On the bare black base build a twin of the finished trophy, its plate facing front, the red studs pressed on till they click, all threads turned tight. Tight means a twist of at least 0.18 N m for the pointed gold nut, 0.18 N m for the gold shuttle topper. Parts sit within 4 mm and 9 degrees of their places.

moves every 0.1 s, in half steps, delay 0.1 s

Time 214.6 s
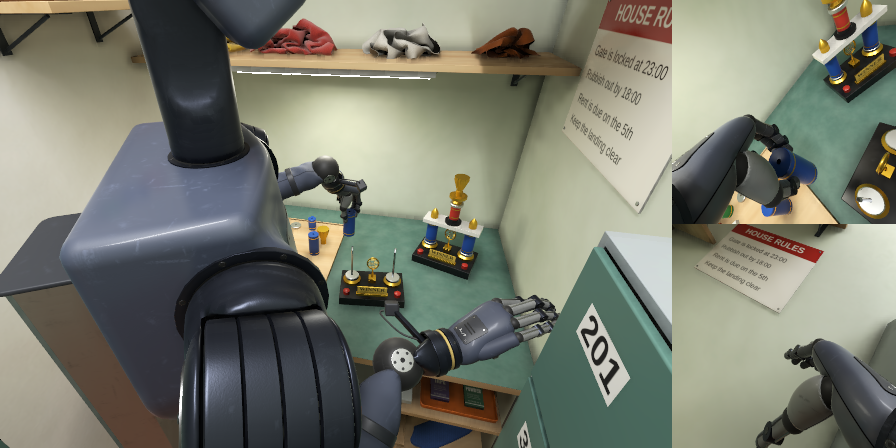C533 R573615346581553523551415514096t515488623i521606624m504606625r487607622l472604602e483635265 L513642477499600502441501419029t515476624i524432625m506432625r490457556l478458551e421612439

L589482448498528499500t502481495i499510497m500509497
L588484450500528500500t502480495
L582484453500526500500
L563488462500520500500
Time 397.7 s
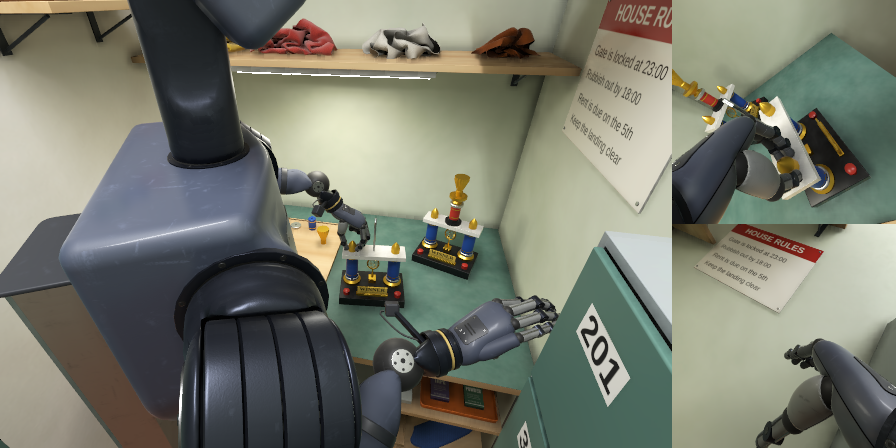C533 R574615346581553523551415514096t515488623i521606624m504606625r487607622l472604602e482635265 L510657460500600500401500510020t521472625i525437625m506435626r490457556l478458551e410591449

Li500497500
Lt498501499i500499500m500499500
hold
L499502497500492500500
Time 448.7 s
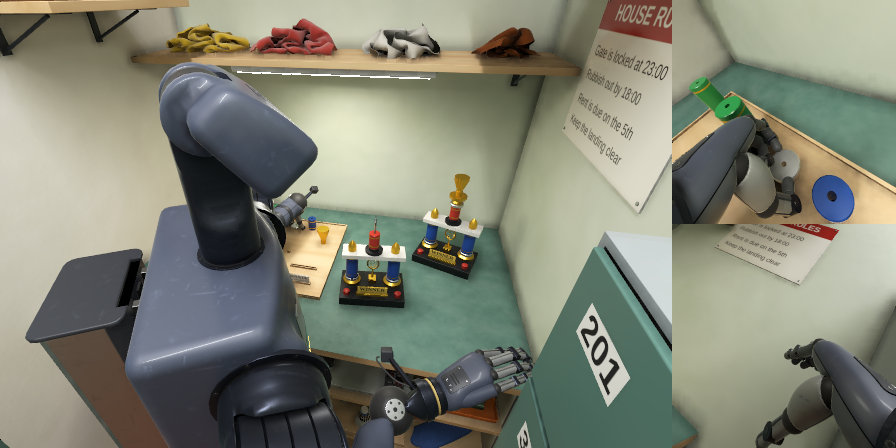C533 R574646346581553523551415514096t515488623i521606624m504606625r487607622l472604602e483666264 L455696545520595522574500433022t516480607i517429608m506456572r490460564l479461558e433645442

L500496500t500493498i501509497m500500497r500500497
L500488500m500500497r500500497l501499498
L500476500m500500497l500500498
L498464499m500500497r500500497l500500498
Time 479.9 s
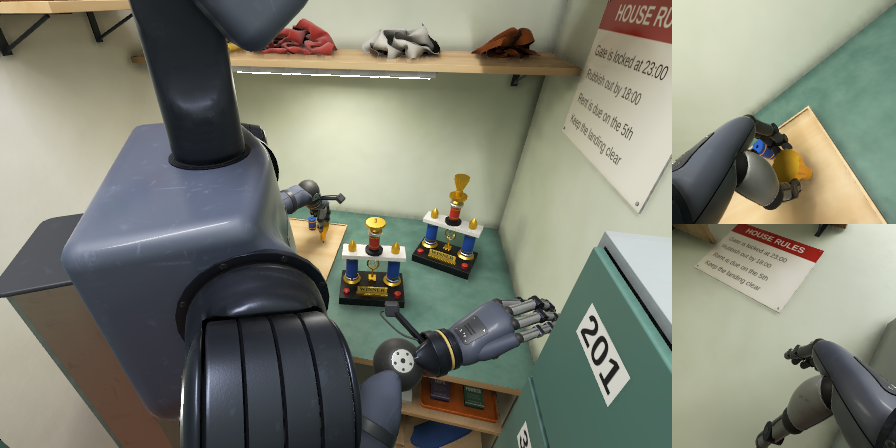C533 R574615346581553523551415514096t515488623i521606624m504606625r487607622l472604602e483635265 L484674517500600500479500402037t515480624i524429626m506428625r491460560l479460554e428622431

L500470500
L500484500
L500492500r499499499l500499499
hold
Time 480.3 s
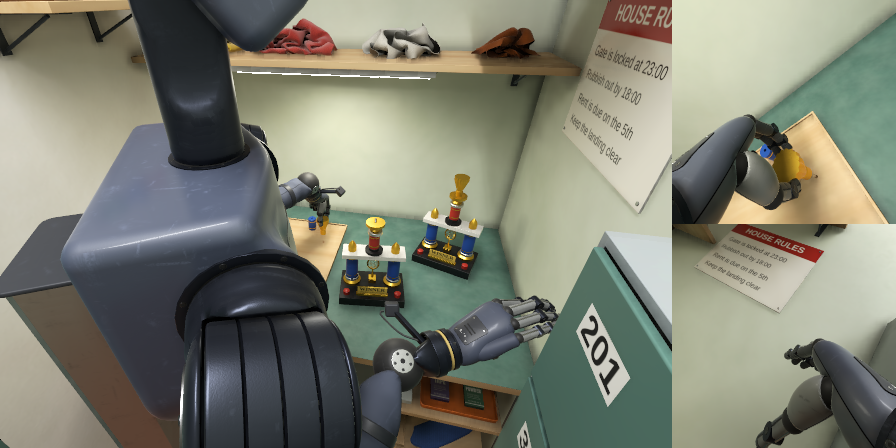C533 R574615346581553523551415514096t515488623i521606624m504606625r487607622l472604602e483635265 L484670517500600500479500402037t515480624i524429626m506428625r490460558l479460552e427621431

hold
Lr500499499l500499499
hold
L501486498e493492506
L502460496t503478495r500498499
L509432489500506500500
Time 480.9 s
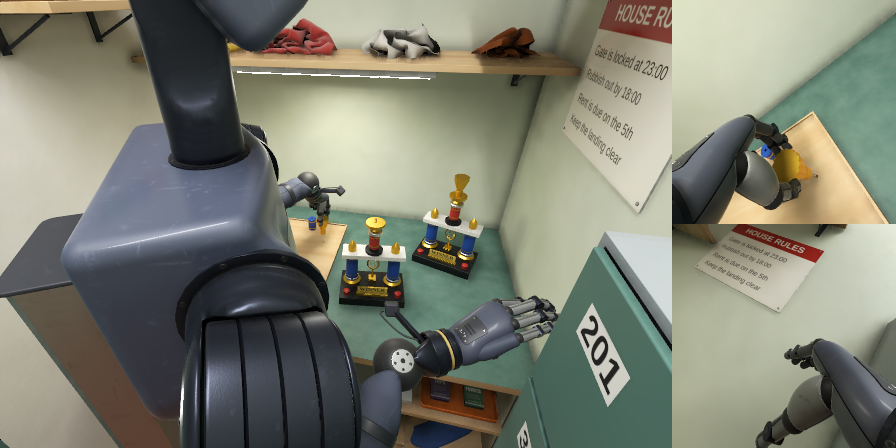C533 R574615346581553523551415514096t515488623i521606624m504606625r487607622l472604602e483635265 L484667517500600500479500402037t515480624i524429626m506428625r490459556l478458551e426619432

L519414473500514500500
L529408458500522500500
L542414444498528499500
L549424434498534499500
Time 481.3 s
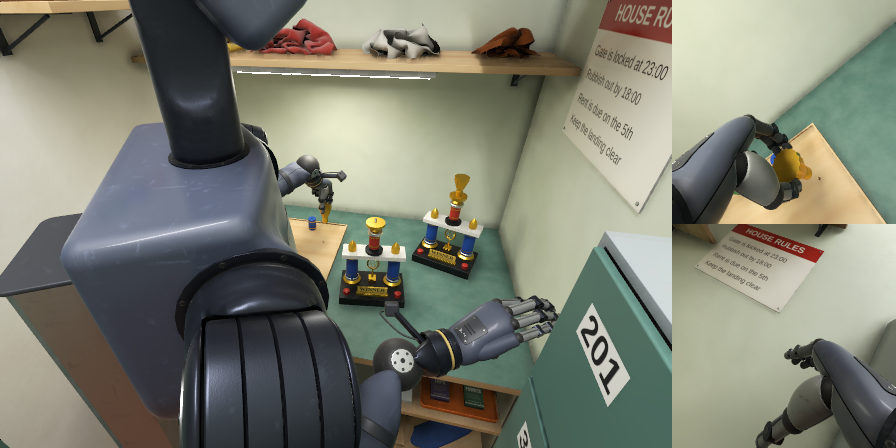C533 R573615346581553523551415514096t515488623i521606624m504606625r487607622l472604602e483635264 L489649510500600501467501405037t516480624i524429626m506428625r490457556l478458551e422616434

L552428431498538499500
L554432428498538499500
L554432428498538499500
L554432428498538499500e503474532
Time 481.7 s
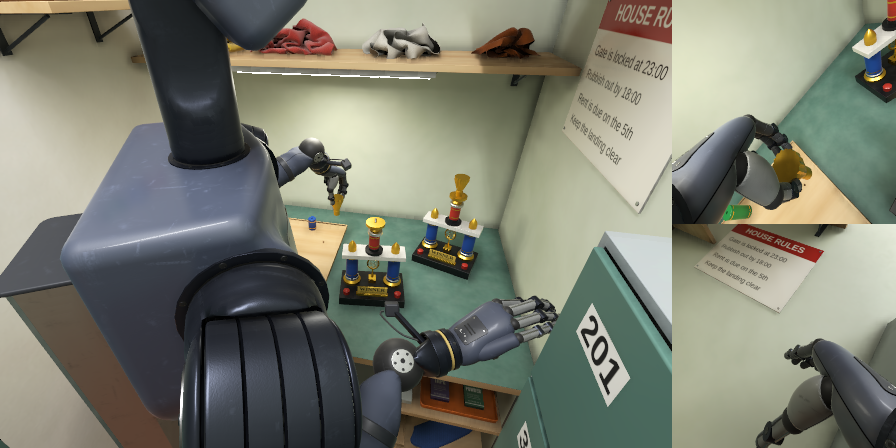C533 R573615346581553523551415514096t515488623i521606624m504606625r487607622l472604602e483635264 L500634495501600500443501418037t516480624i524429626m506428625r490457556l478458551e421612438

L554432428498540499500
L555432426500540500500
L555432426498538499500
L556434429498538499500
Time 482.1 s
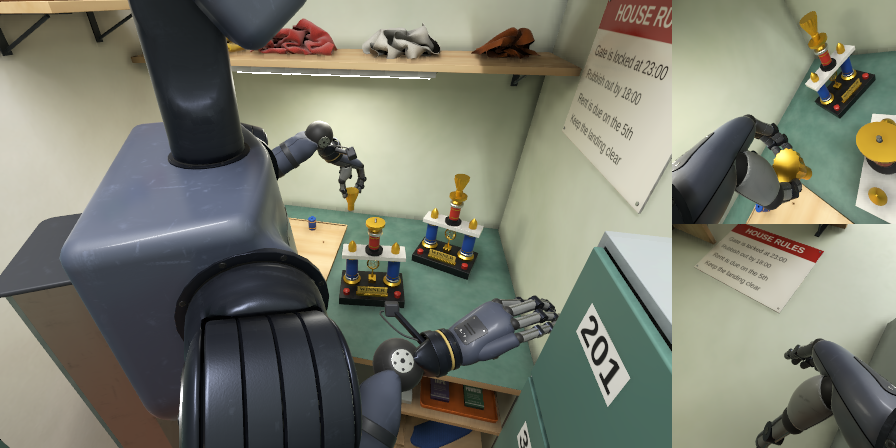C533 R573615346581553523551415514096t515488623i521606624m504606625r487607622l472604602e483635264 L512619480501600500422501437037t516480624i524429626m506428625r490457556l478458551e424606447

L553438430498538499500
L542462444499530497500
L526502466499518497500
L514522484498510499500
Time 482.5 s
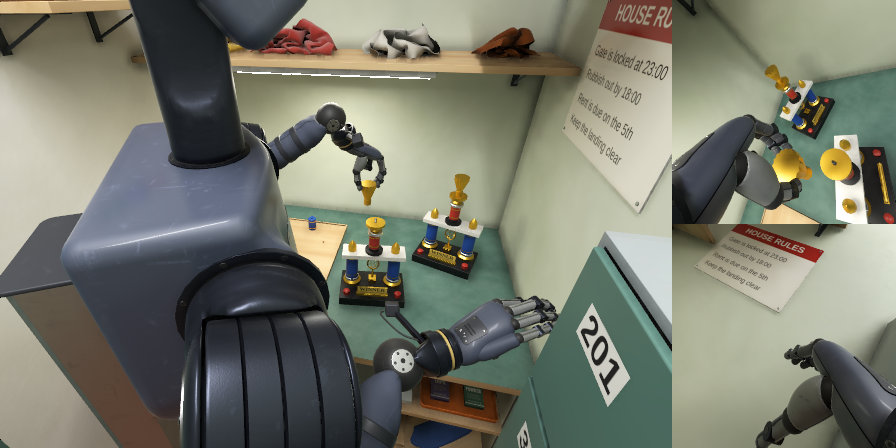C533 R574615346581553523552416514096t515488623i521606624m504606625r487607622l472604602e483635264 L522609467501600500409501458037t516480624i524429626m506428625r490457556l478458551e430601453

L505518494
hold
L501502498
hold
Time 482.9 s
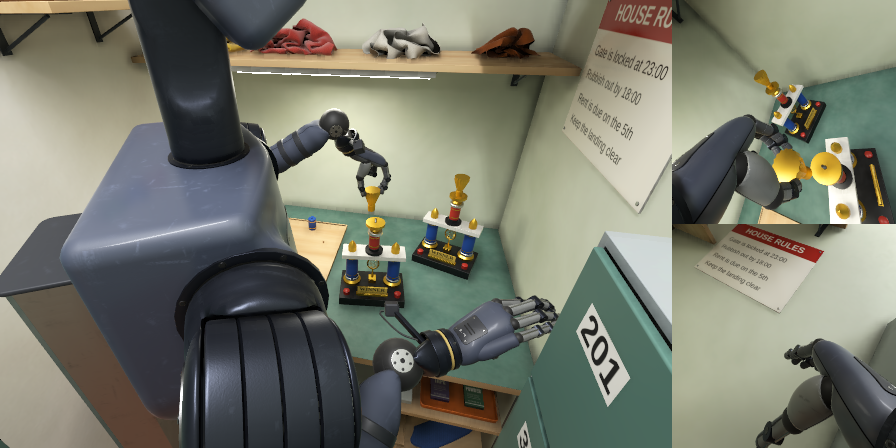C533 R573615346581553523551415514096t515488623i521606624m504606625r487607622l472604602e483635264 L523613465501600499408501460037t516480624i524429626m506428625r490457556l478458551e430602452

hold
hold
L506502487
L511506474
L513508471t501478495m499510497
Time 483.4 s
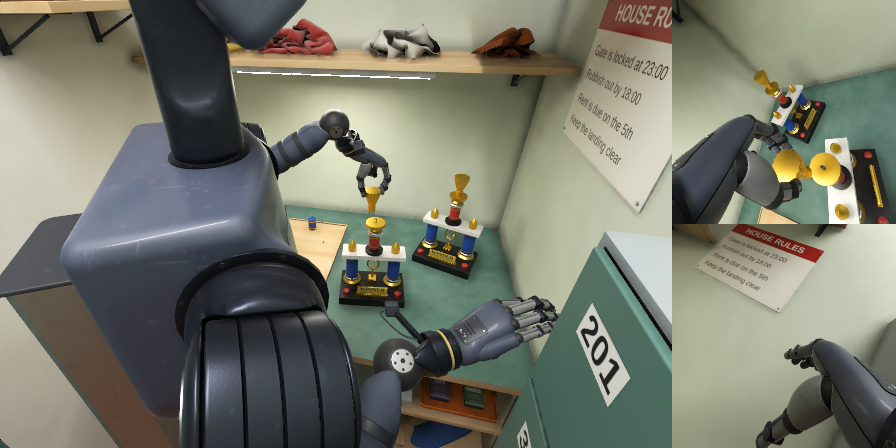C533 R573615346581553523551415514096t515488623i521606624m504606625r487607622l472604602e483635264 L524613463501600499408501460037t516480624i524429626m506428625r490457556l478458551e430602453

L511510474
L507512484
L502512495
L500512500
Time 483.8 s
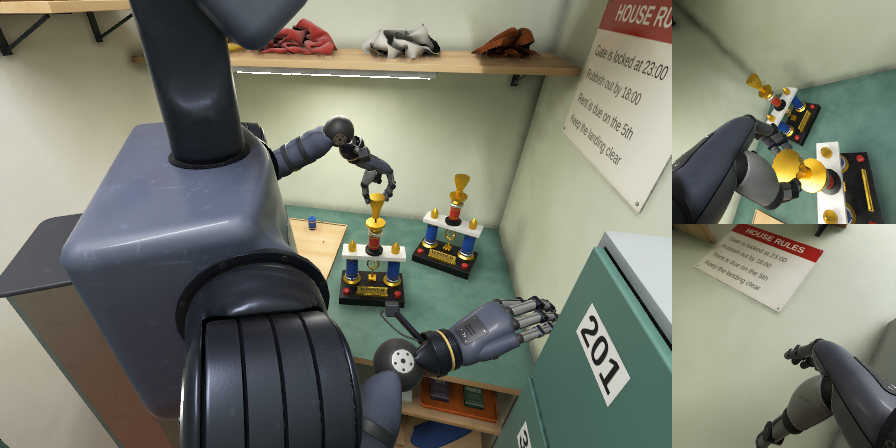C533 R574615346581553523552416514096t515488623i521606624m504606625r487607622l472604602e483635264 L526616459501600499408501460037t515480624i524429626m505428625r490457556l478458551e431603452

L500510500
hold
hold
L500500500
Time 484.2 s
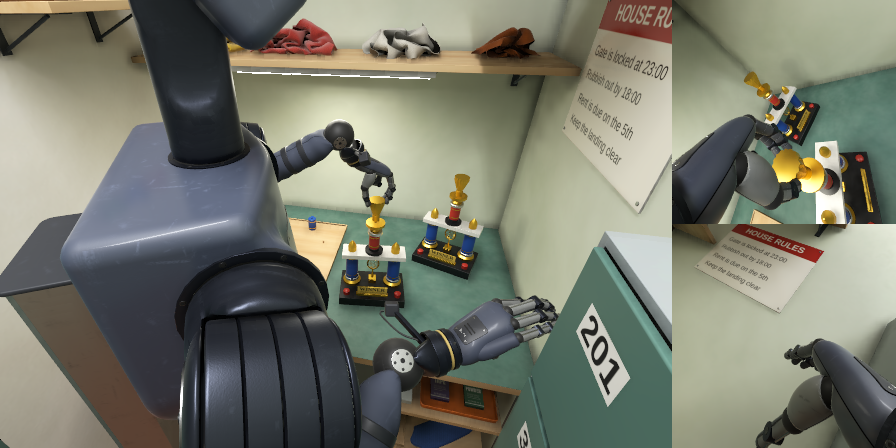C533 R574615346581553523552415514096t515488623i521606624m504606625r487607622l472604602e483635264 L526617459501600499408501460037t515480624i524429626m505428625r490457556l478458551e431604452

hold
hold
Le507518490
Le519536478
Le522538475
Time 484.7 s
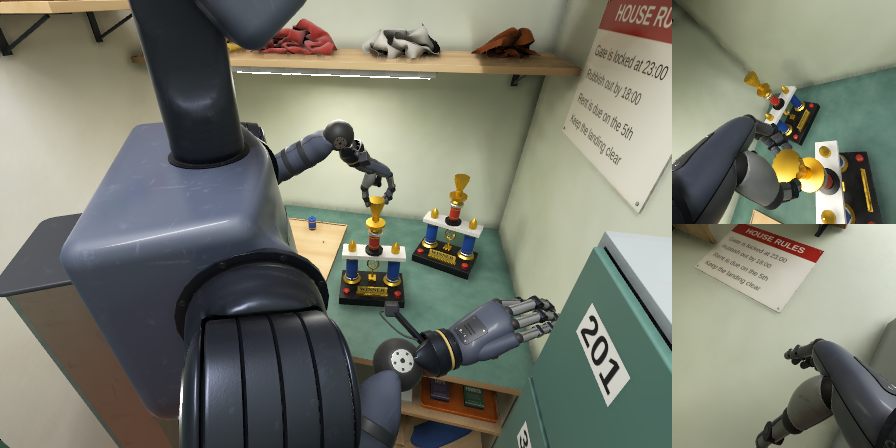C533 R573615346581553523551415514096t515488623i521606624m504606625r487607622l472604602e483635264 L526617459501600499408501460037t515480624i524429626m505428625r490457556l478458551e433607449

hold
hold
hold
L498502499
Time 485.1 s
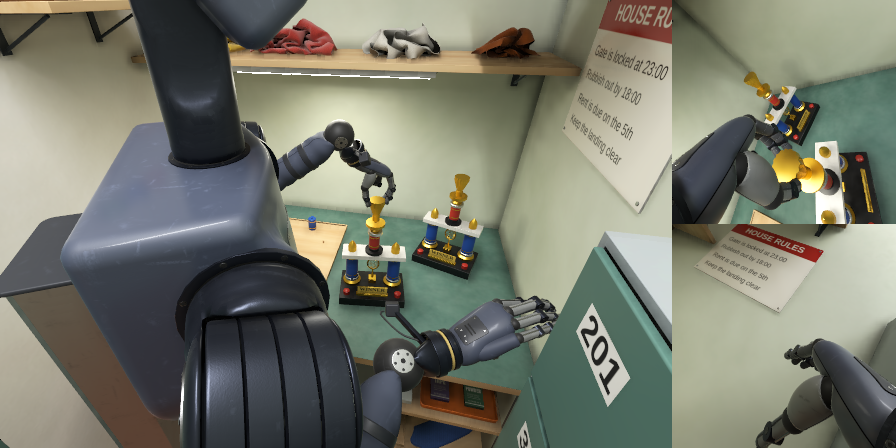C533 R574615346581553523551415514096t515488623i521606624m504606625r487607622l472604602e483635264 L526617459501600499408501460037t515480624i524429626m505428625r490457556l478458551e434610448

L499504497501500503500
L501506498
L500506500502502501500
L500504500500512500500
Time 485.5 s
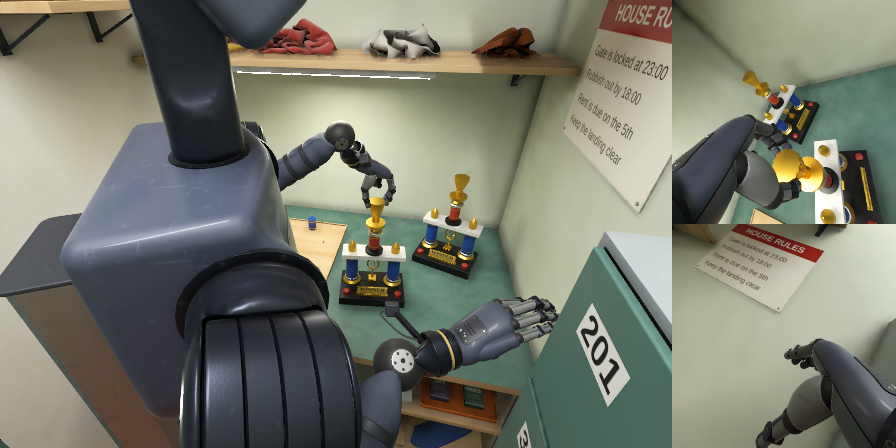C533 R574615346581553523552416514096t515488623i521606624m504606625r487607622l472604602e483635264 L526618459500600500408500461037t516480624i524429625m505428625r490457556l478458551e434610448

L498504499500528500500
L497504501499560502500t500478495m501510497e491484511
L499504502499590502500
L500504500500604500500
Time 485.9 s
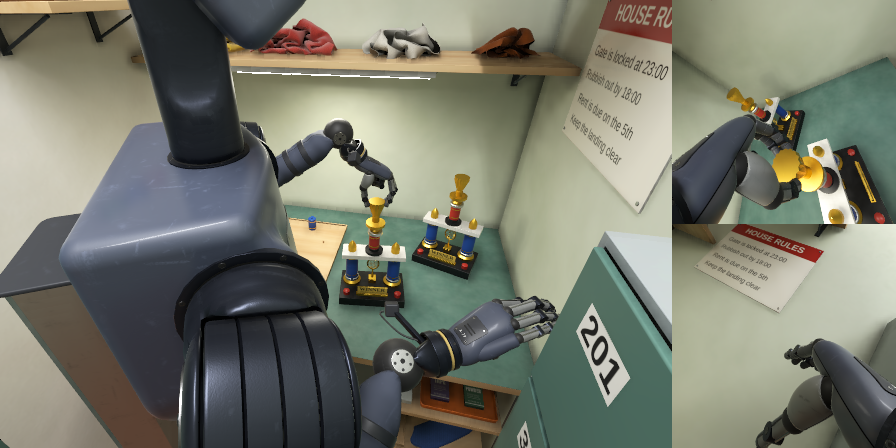C533 R574615346581553523551415514096t515488623i521606624m504606625r487607622l472604602e483635264 L526618459500600500400500502037t515480624i524429625m506428625r490457556l478458551e433606451

L497504501500606500500e527462538
L499504502500608500500
L499504502499608502500
L499504502497606501500e572466534
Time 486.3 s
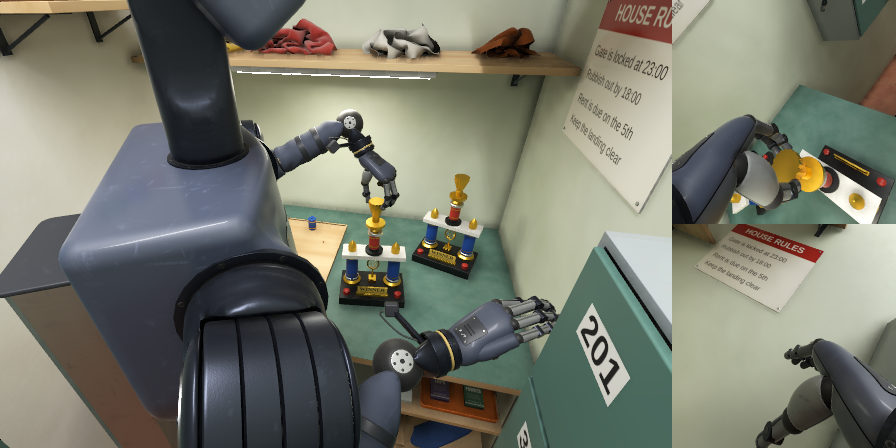C533 R573615346581553523551415514096t515488623i521606624m504606625r487607622l472604602e483635264 L526618458500600501431499572037t515480624i524429625m506428625r490457556l478458551e441597459

L501502503498600499500
L501502503500564500500
L499502502500524500500
L499502502
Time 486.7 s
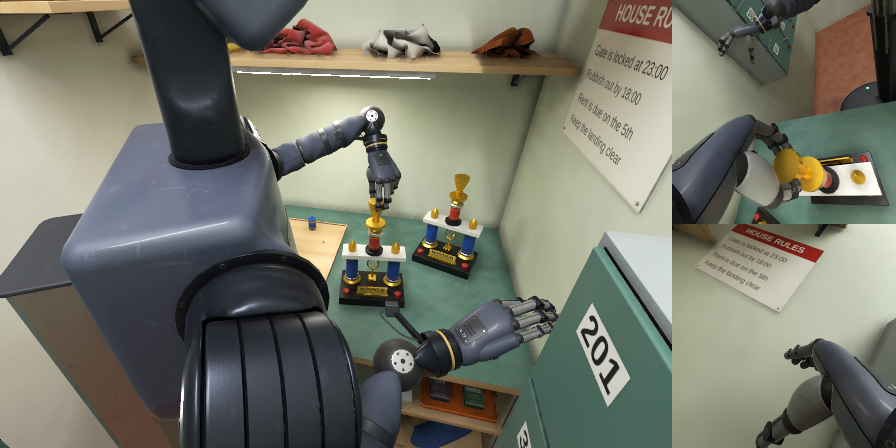C533 R574615346581553523552415514096t515488623i521606624m504606625r487607622l472604602e483635265 L526618458500600500472500596037t515480624i524429625m506428625r490457556l478458551e452594462

hold
Lt501483497i499510498m500508498
Lt500494499i500503499m500503499
Lt500501500i500499500m500499500
Lt500502500i500498500m500498500
Lt500503500i499497500m500497500
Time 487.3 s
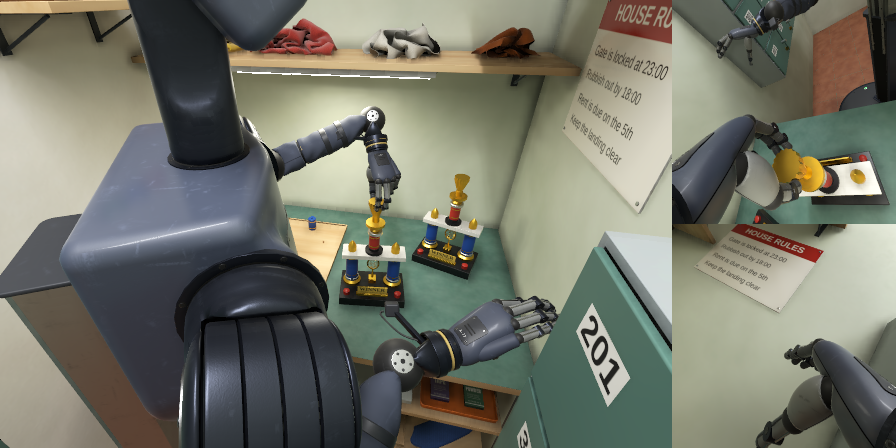C533 R573615346581553523551415514096t515488623i521606624m504606625r487607622l472604602e483635265 L526618459500600500472500596041t515482624i524427625m506426625r490457556l478458551e452594462

Lt500504500i499497500m500497500
Lt500502500i500497500m500497500
Li500497500m500499500r500501501l500501501
Li500498500m500499500r500501502
Lt500499500r500502506l501502505
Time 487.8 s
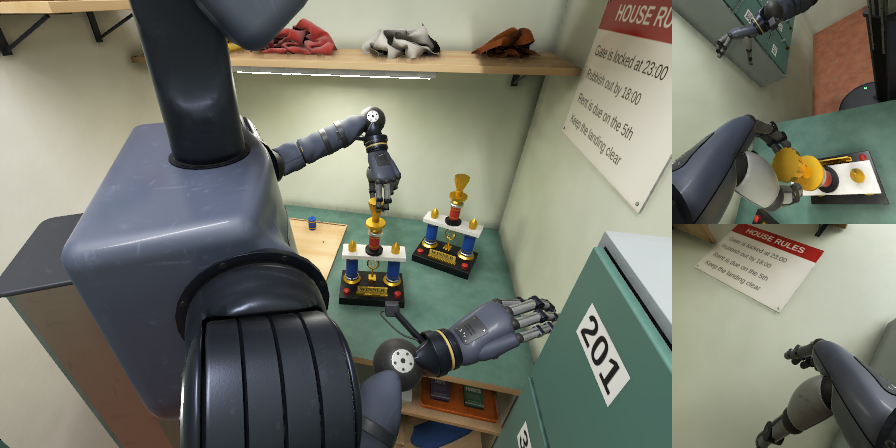C533 R574615346581553523551415514096t515488623i521606624m504606625r487607622l472604602e483635264 L526619459500600500472500596047t515485624i524423625m507423625r490458556l478459551e452594462

Lr500501504l500501503
Ll501501505
Lr500502503l500501504
L500500500500498500500r500502503l501501504
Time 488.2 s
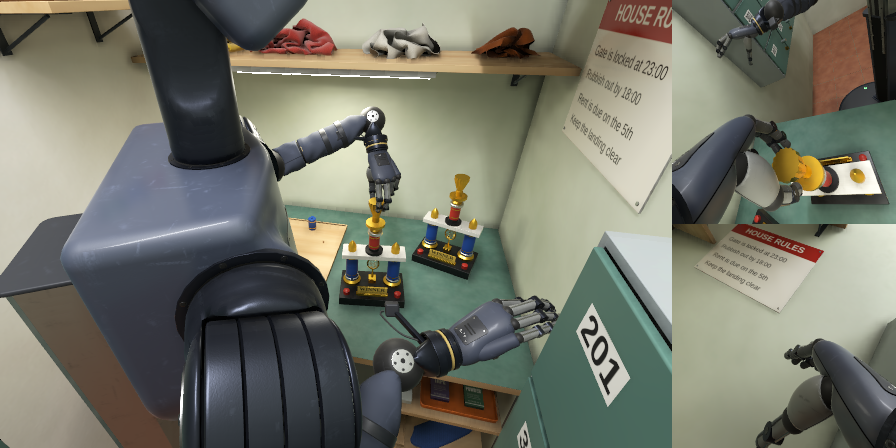C533 R574615346581553523551415514096t515488623i521606624m504606625r487607622l472604602e483635264 L526619459500600500472500596047t515484624i524422625m507422625r490459561l479461557e452594462

L500500500500494500500r500501503l500500502
L501498498500490500500e487490505
Lr500499501e489488506
L498500499500498500500r500499501
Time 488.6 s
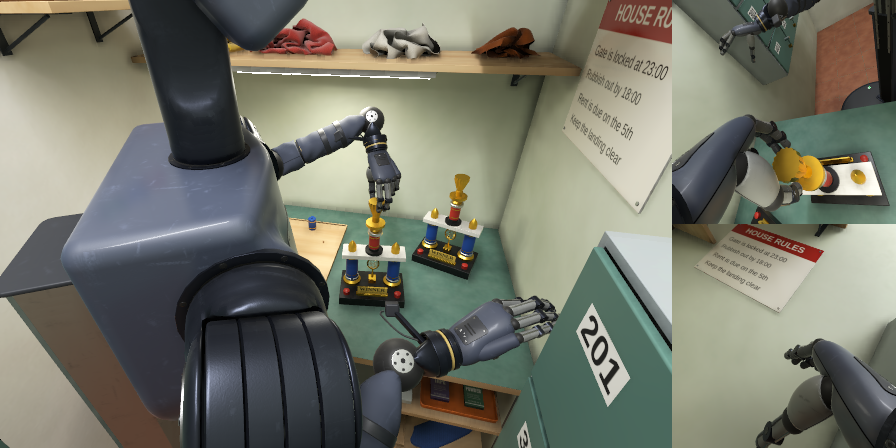C533 R574615346581553523552416514096t515488623i521606624m504606625r487607622l472604602e483635265 L526618459500600500468500595047t515484624i524422625m507422625r490461565l478461559e450592463

Lr500499501
hold
L500498500500498500500
L500498500500494500500
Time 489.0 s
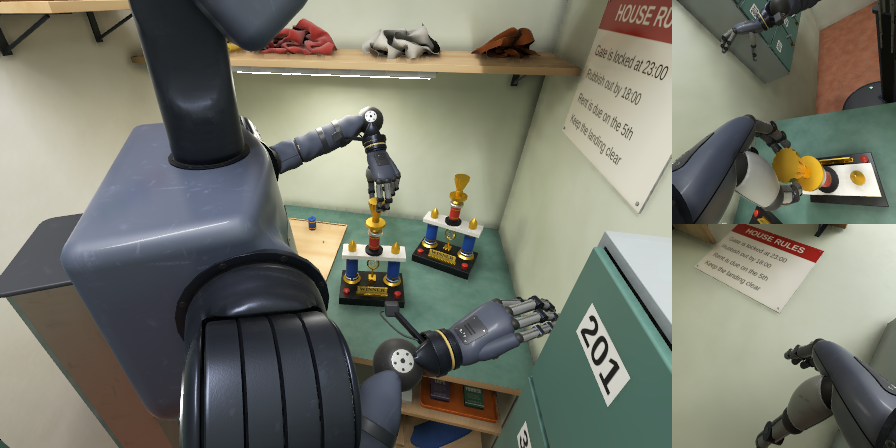C533 R574615346581553523551415514096t515488623i521606624m504606625r487607622l472604602e483635265 L526619459500600500467500594047t515484624i524422625m507422625r490460566l478461559e450592463

L500500500500484500500
L501502498500450500500
L500500500500416500500e431512482
L498500499500402500500
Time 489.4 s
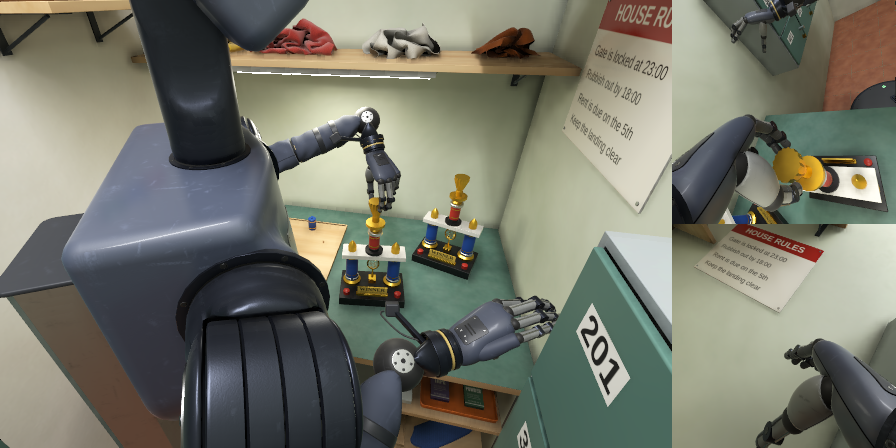C533 R574615346581554523552416514096t515488623i521606624m504606625r487607622l472604602e483635265 L526619459500600500443500582047t515484624i524422625m507422625r490460566l478461559e441593461

L498500499500400500500
L499498497500398500500e451534463
L501498498500398500500
L503500499500398500500
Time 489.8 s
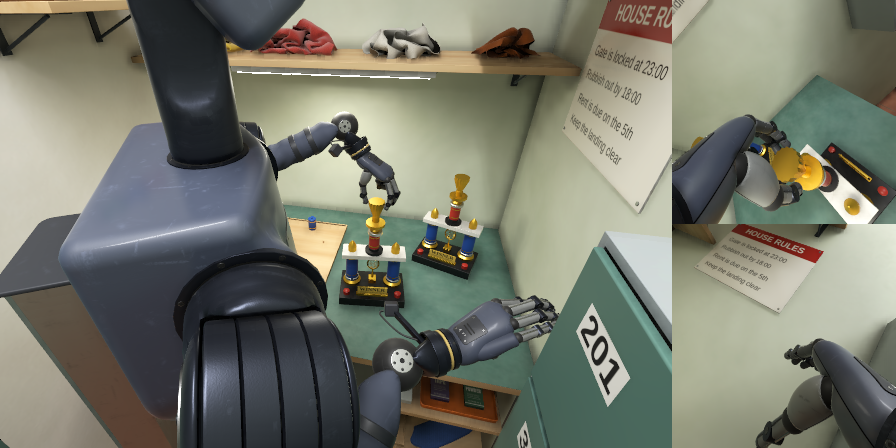C533 R573615346581553523551415514096t515488623i521606624m504606625r487607622l472604602e483635264 L526618459500600500402500521047t515484624i524422625m507422625r490460566l478461559e430600454

L501500498502398501500e503530479
L500500500502400501500
L502500501500400500500
L503500499500398500500
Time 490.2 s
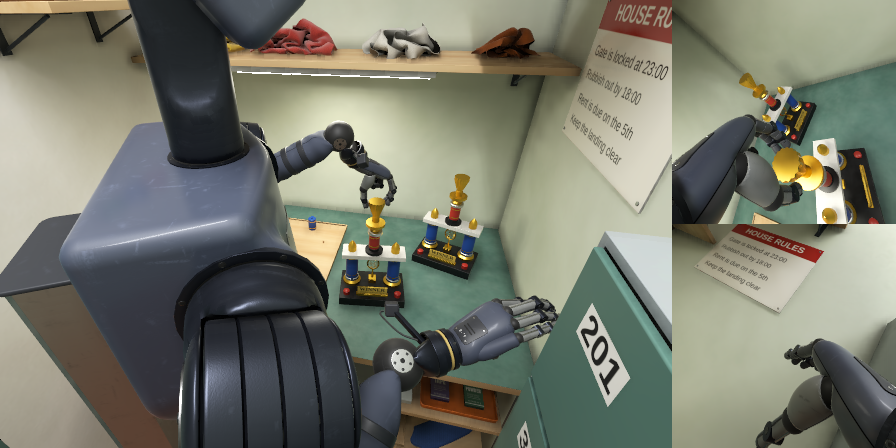C533 R573615346581553523551415514096t515488623i521606624m504606625r487607622l472604602e483635264 L526618459500600500415500448047t515484624i524422625m507422625r490460566l478461559e434605451

L503500499502404501500
L501500498502440501500
L501500498499478502500
hold
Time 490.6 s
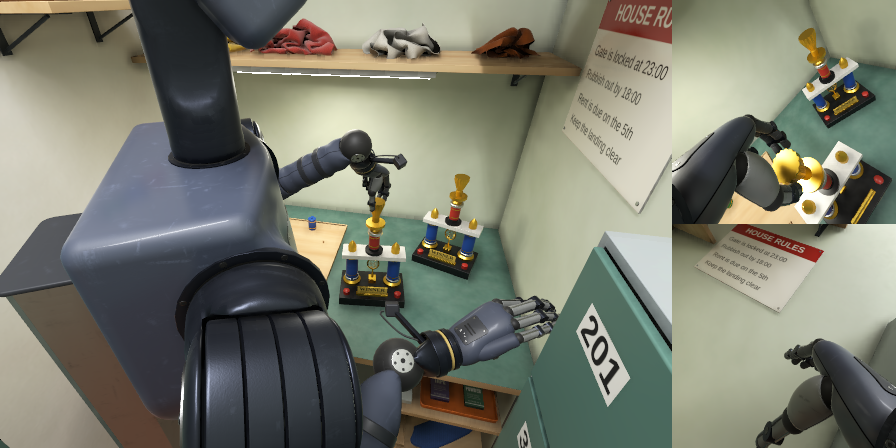C533 R574615346581554523552416514096t515488623i521606624m504606625r487607622l472604602e483635264 L526618459501600500455501411047t515484624i524422625m507422625r490460566l478461559e445609451

hold
hold
hold
L500500500502506501500t500495500i500505500m500505500
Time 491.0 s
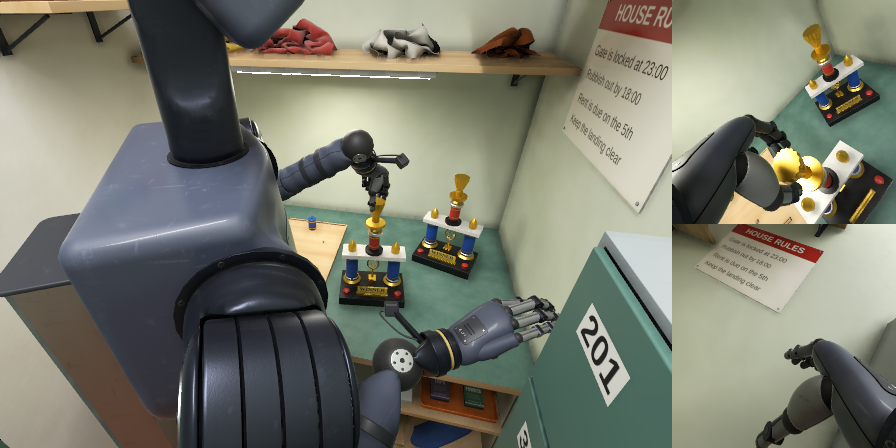C533 R573615346581553523551415514096t515488623i521606624m504606625r487607622l472604602e483635264 L526618459501600500455500411047t515484624i524422625m507422625r490460566l478461559e445609451

L500500500502518501500
L498502499499552502500t500499500i500501500m499500500
L497502501497586501500t500492498i500502499m500502499r500500499e429476503
L497500501498600499500t501482497i499507499m500507498r500500497l501500497
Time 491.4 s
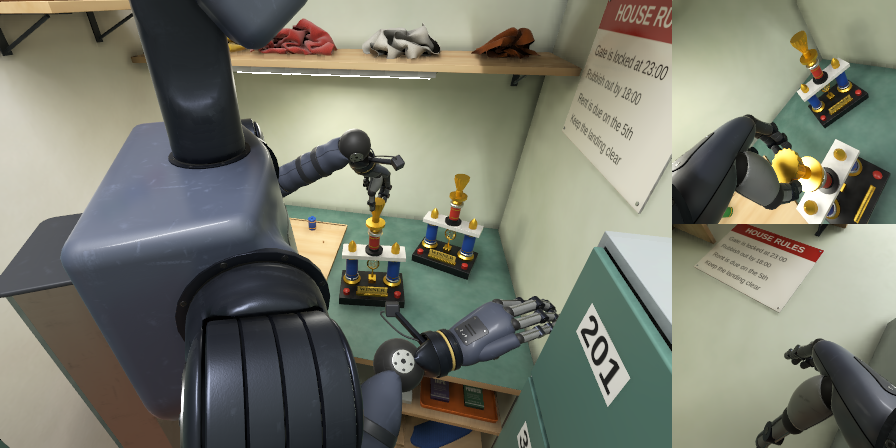C533 R574615346581554523552416514096t515488623i521606624m504606625r487607622l472604602e483635264 L526619459499600500432499426041t515482624i524425625m506425625r490460566l478461559e436606452

L500498500501604498500t502474493i499512497m500512496
L502498501501604498500t501477494i499512498m500511497r500500497e469468510
L502498501499604497500i499513498m500512497r500500497l501500498
L502498501499604497500t500481495i499511498m500511497l500500498e512466527
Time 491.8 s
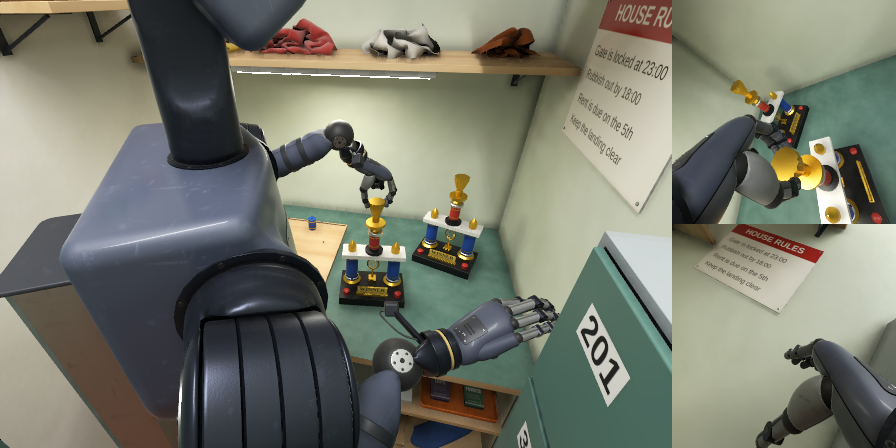C533 R573615346581553523551415514096t515488623i521606624m504606625r487607622l472604602e483635264 L526619459499600500400499494036t516478624i524427625m506426625r490460562l479461556e429598455

L502498501498604499500t500483496i499509498m500509498r500500497l500500498
L503498499498604499500t500486497i499507498m500507498l500500498e551462538
L503498499498604499500t500488498i499506499m500506499r499499497l500499498
L501498498499604497500t500489498i499505499m500505499l500499498
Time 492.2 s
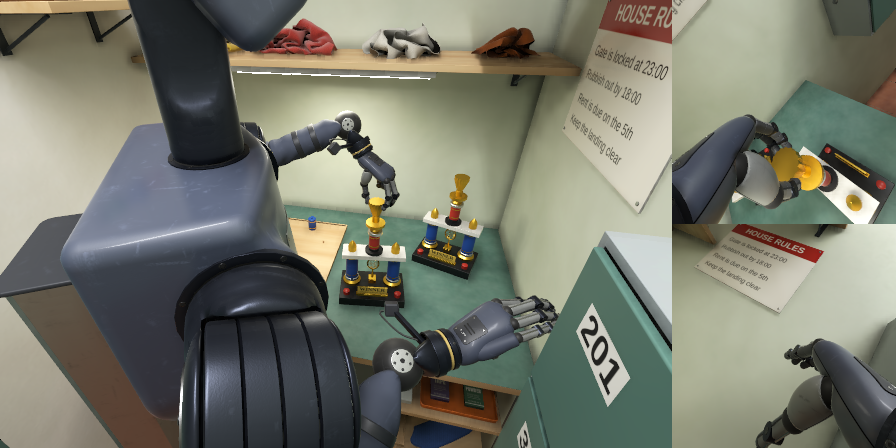C533 R573615346581553523551415514096t515488623i521606624m504606625r487607622l472604602e483635265 L526619459499600500425499566037t516479624i524427625m506427625r491460559l479461554e438590462

L500498500501598498500t500490498m500504499
L501496498500562500500i499504500r500499499l500499499
Lt499491499l500499499
L501498498500504500500t498490498i499505499r500499499
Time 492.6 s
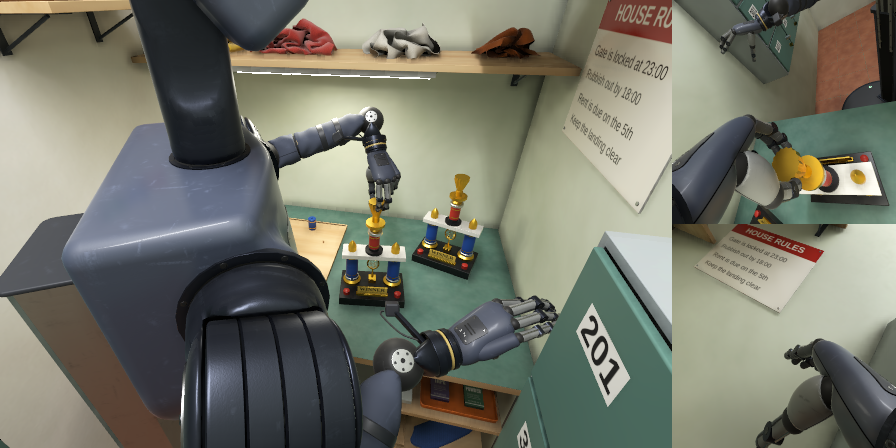C533 R574615346581554523552416514096t515488623i521606624m504606625r487607622l472604602e483635265 L526619459500600500472500596038t517480624i524426626m506427625r490459557l478459552e449589465

Lr500499499l500499499
L501498498t498492499r500499499
Li500504499
Lt499491498
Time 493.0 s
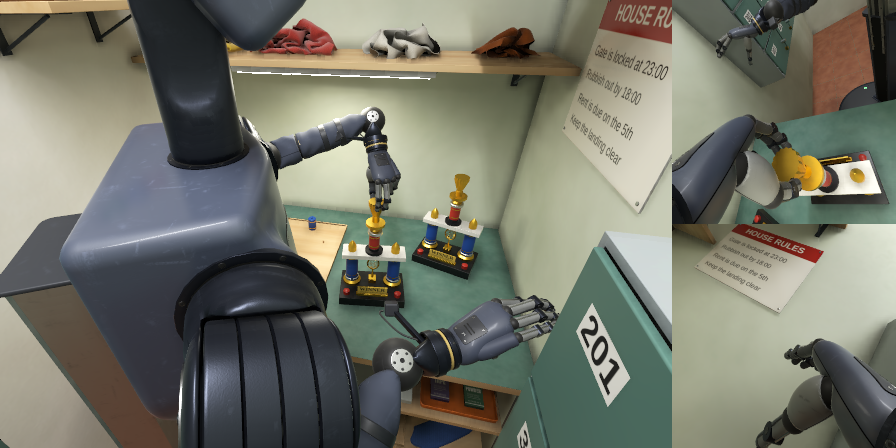C533 R573615346581553523551415514096t515488623i521606624m504606625r487607622l472604602e483635265 L526619459500600500472500596038t516480624i524427625m506427625r490458556l478458551e450589465

L500498500500496500500t499495499i500502499m500502499
L500498500500490500500t500499500i499500500m500500501
L501498498500468500500t500502500i499499500m500499500
L501498498500430500500t500503500i500497500m500498500e438500492
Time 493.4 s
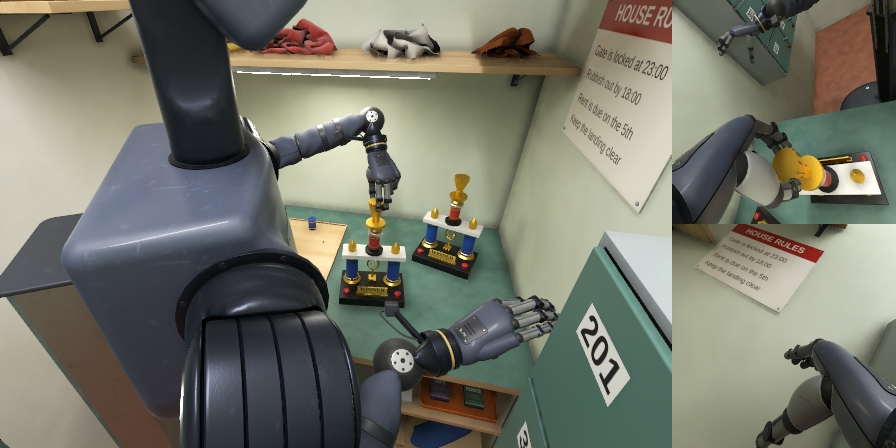C533 R574615346581553523552415514096t515488623i521606624m504606625r487607622l472604602e483635265 L526619459500600500466500594040t516481625i524426625m506425626r490458556l478458551e447588465

L498500499500406500500t500503500i500497500m500497499
L496500498500398500500e423518472
L498498499500396500500r500501502l500501501
L501500498500396500500r500501504l500501503
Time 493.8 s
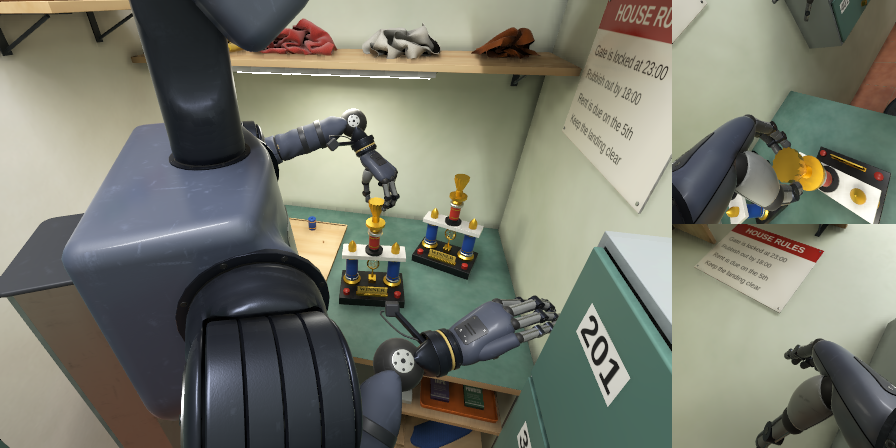C533 R573615346581553523551415514096t515488623i521606624m504606625r487607622l472604602e483635264 L526619459500600500414500551046t515484625i524423625m506423625r490458556l478458551e431592459

L501502498500396500500r500503505l500501504e470534469
L501500498500396500500r500501506l501503504
L501500498500396500500l501502504
L500500500502396501500r500499503l501501504e536522498
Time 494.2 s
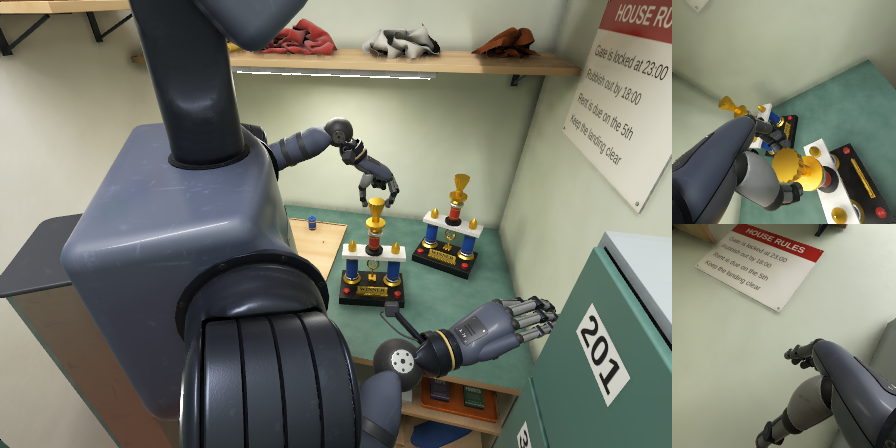C533 R574615346581553523552416514096t515488623i521606624m504606625r487607622l472604602e483635265 L526618459500600499403500476046t515484625i524423625m506423625r490460562l478461556e427598455

L502500501502396501500r500500502
L502500501500396500500r500500502
L503500499500418500500l500500501
L501500498501460503500
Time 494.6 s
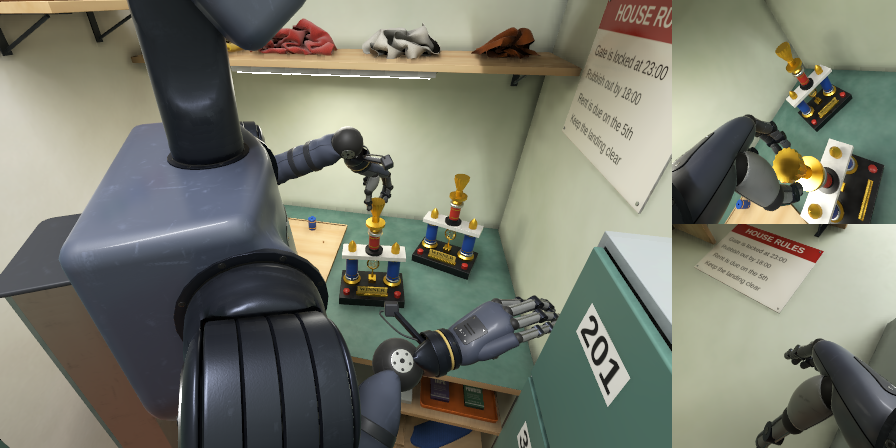C533 R573615346581553523552415514096t515488623i521606624m504606625r487607622l472604602e483635265 L526618459501600499446500416046t515484625i524423625m506423625r490460565l479461559e441603455

hold
hold
hold
hold
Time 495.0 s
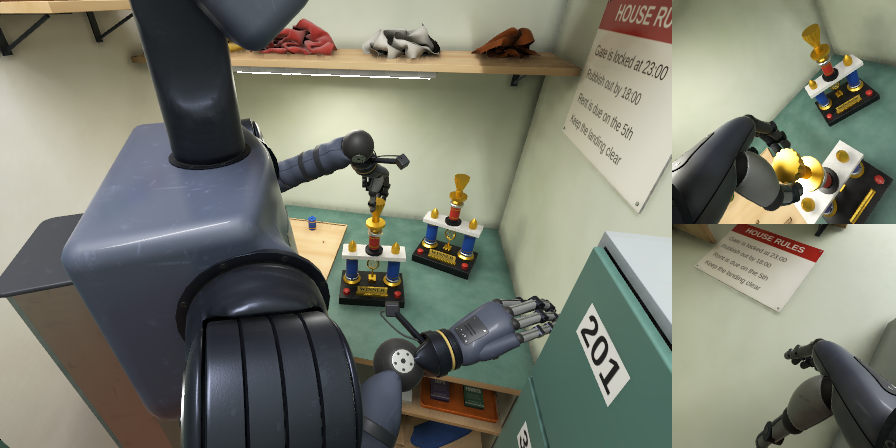C533 R573615346581553523551415514096t515488623i521606624m504606625r487607622l472604602e483635265 L526618459500600500455500411046t515484625i524423625m506423625r490460566l478461559e443604455

L503500499500506500500t500495500i500505500m500504500
L502500501500518500500
L500500500500550500500t500495500m500504500
L498500499500584500500t500492499i500502500
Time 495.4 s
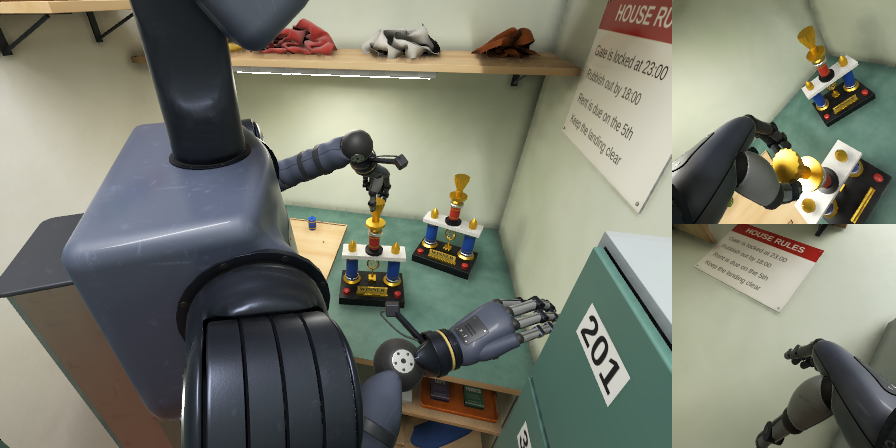C533 R574615346581554523552416514096t515488623i521606624m504606625r487607622l472604602e483635264 L526619459500600500445500416040t516482625i524427625m506426625r490460566l478461559e438601456

L497500501500602500500t500482496i499506499m500506498r500500497l501499498e425470495
L497500501500604500500t501476494i499511498m499510497
L499500502498604499500t500481495i499510498r500500497l501500497
L501500503498604499500t499483496i499511498m500511497r500500497l500500498e492472514
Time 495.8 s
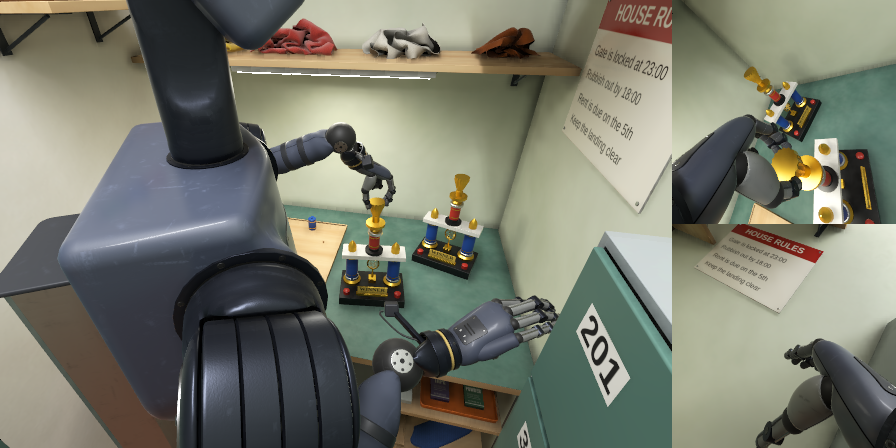C533 R573615346581553523551415514096t515488623i521606624m504606625r487607622l472604602e483635264 L526619458499600500403499475037t517478624i524427625m506426625r490460563l479460558e426594456

L501498503499604497500t499485497i499509498m500509498l500500498
L501498503499604497500t498486497i499507498m500507498r500500497l500500498
L501498503498604499500t498488498i500506499m500506499l500499498e549460537
L501498503500602500500t498490498i500504499m500504499r500499497l500499498
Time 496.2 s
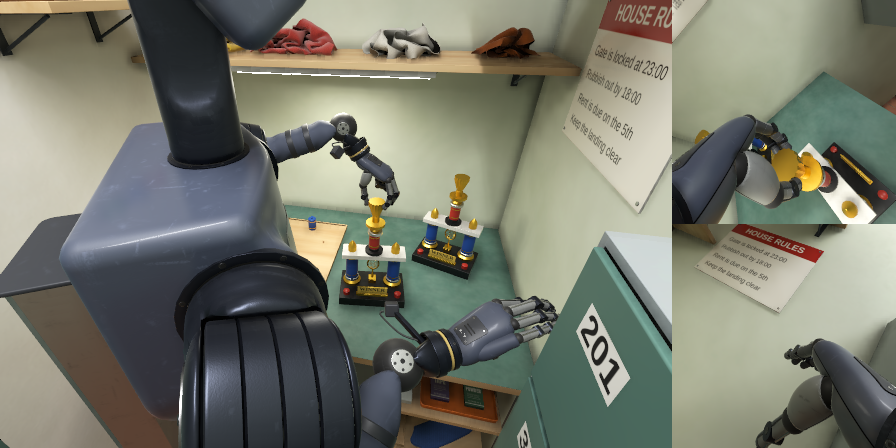C533 R573615346581553523551415514096t515488623i521606624m504606625r487607622l472604602e483635264 L526619458499600500413499550037t517479624i523428625m506427625r490460560l479460555e432586463

L504498502498598499500t498491498m500505499l500499498e577486523
L502498501498594499500r500499498l500499498
L502498501498568499500l500499498
L502498501500530500500t498489498i499505500r499499499
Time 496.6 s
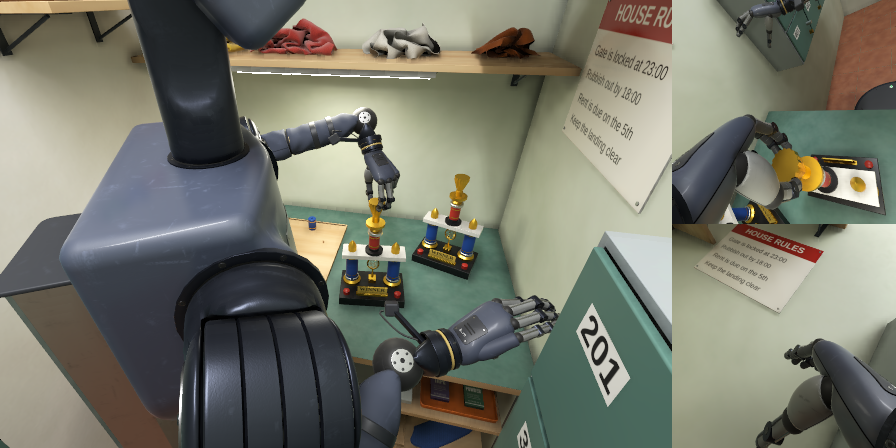C533 R573615346581553523551415514096t515488623i521606624m504606625r487607622l472604602e483635265 L526619459500600500466500594038t516480624i524427625m506426625r490459557l478459552e448586466

Lt498487497i499506499m500506498
Lt498487498r499499499
Lt498489498r500499499
L504498500500496500500t499495500i500502500m500503500
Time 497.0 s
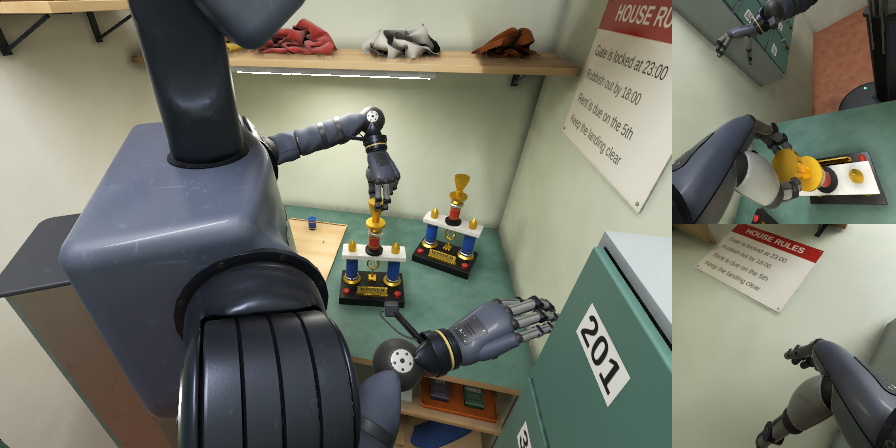C533 R573615346581553523551415514096t515488623i521606624m504606625r487607622l472604602e483635264 L525619459500600500472500596037t516479624i524428625m506426625r490458556l478458551e448586466

L503498499500490500500t500501500i500499500m500499500r500501500
L502498501500464500500t500502500i500498500m500498500
L502500501500432500500t500503500i500497500m500497500
L501500498500414500500i500497500m500497500e422494487
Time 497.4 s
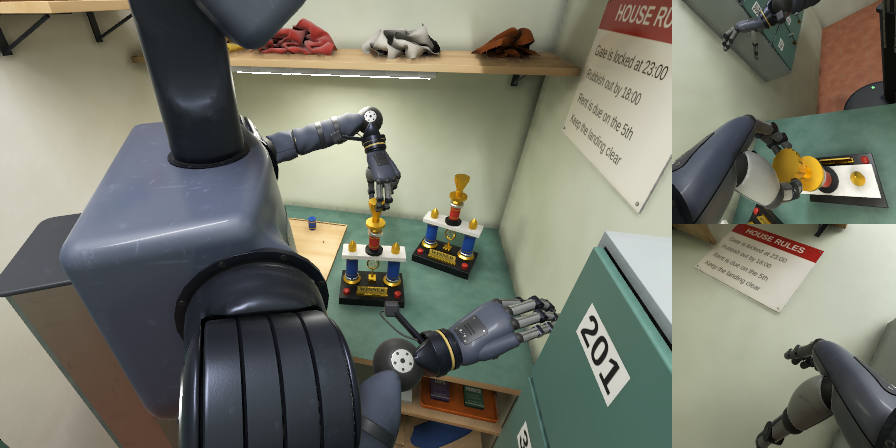C533 R574615346581554523552416514096t515488623i521606624m504606625r487607622l472604602e483635264 L526619459500600500454500589042t516482625i524425625m506425625r490458556l478458551e441583466

L499500497500406500500m500499500e428520475
L498500499501402498500m500499500r500500502l501502502
L498500499500398500500r500501506l501503503
L501500498500396500500t499500500l500501505e466534469
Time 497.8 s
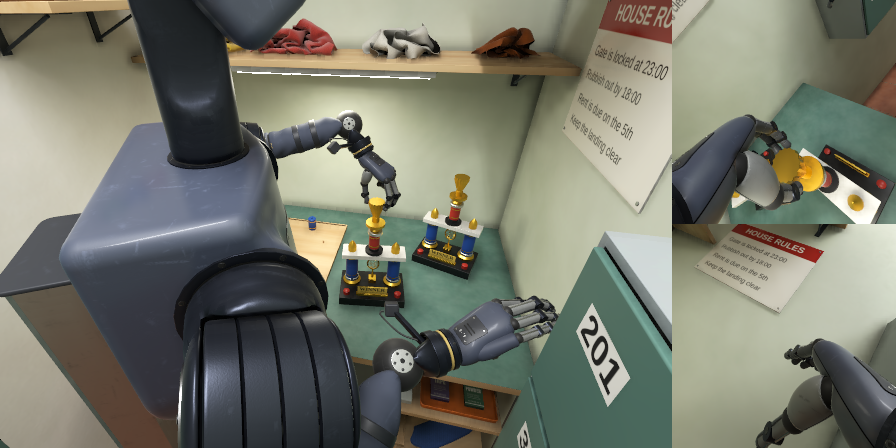C533 R573615346581553523551415514096t515488623i521606624m504606625r487607622l472604602e483635264 L526619459500600500407500537046t516484625i524423625m506423625r490459558l479460552e427588460

L501498498500396500500l500501504
L501498498500396500500r500500502
L501502498502396501500r500500502l501500502e530518502
L502502501502396501500r500500502
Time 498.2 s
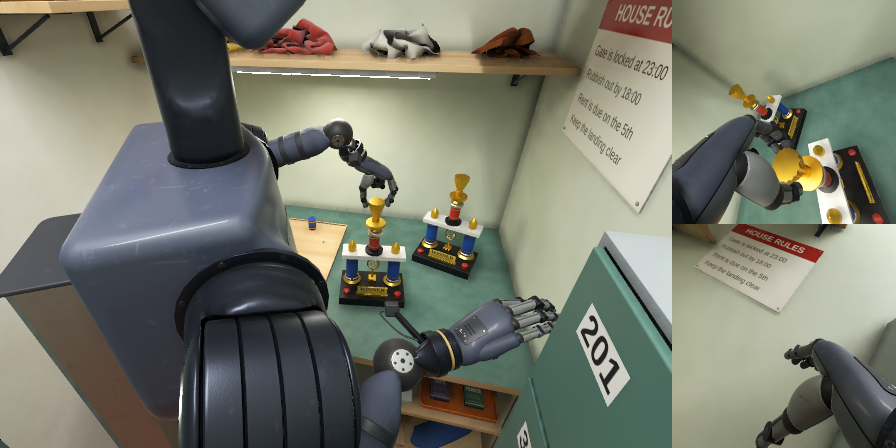C533 R573615346581553523551415514096t515488623i521606624m504606625r487607622l472604602e483635264 L526619459500600500408500461046t515484625i524423625m506422625r490460563l478461557e428594457

L502500501500396500500r500500502l500500502
L502498501500412500500r500500502l500500502
L500498500501452503500
hold
